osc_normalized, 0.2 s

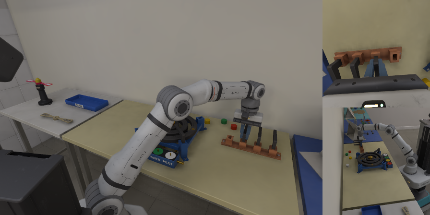R 439 -521 64, -1 0 -100, 33 94 0, 12. Base. Camera -313 -282 560, 88 17 -43, 17 -98 -4

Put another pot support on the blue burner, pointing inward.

[0.000, 0.000, 0.020, 0.000, 0.000, 0.000, 1.00, 0.000, 0.000, 0.000]
